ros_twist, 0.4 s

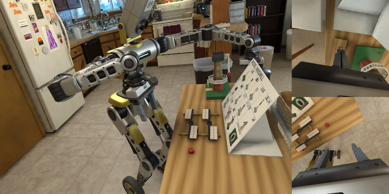R 423 -299 231, 15 9 -98, 21 -98 -5, 70. L 539 376 122, 2 -4 -100, -91 -42 0, 2. Base. Camera 934 -745 624, -68 59 -43, 70 70 -16

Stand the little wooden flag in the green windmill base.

right_twist: {linear: {x: 0.000, y: 0.000, z: 0.000}, angular: {x: 0.00, y: 0.00, z: 0.00}}
right_gripper: {position: 0.070}
left_twist: {linear: {x: -0.106, y: -0.041, z: 0.119}, angular: {x: 0.02, y: 0.01, z: 0.04}}
left_gripper: {position: 0.000}
cmd_vel: {linear: {x: 0.000, y: 0.000}, angular: {z: 0.000}}
